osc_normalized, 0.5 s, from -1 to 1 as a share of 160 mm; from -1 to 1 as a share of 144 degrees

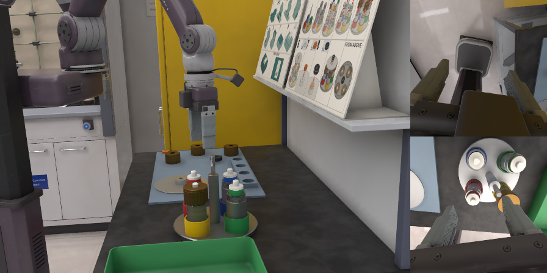R -104 -581 207, -1 0 -100, -79 -61 1, 73. L 412 4 232, 0 0 -100, 0 -100 0, 94. Base. Camera -1024 -873 442, 93 29 -23, 29 -96 -4

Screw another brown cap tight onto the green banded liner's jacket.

[0.635, 0.132, -0.106, -0.002, -0.002, 0.142, -0.56, 0.000, 0.000, 0.000, 0.000, 0.000, 0.000, -1.00, 0.000, 0.000, 0.000]
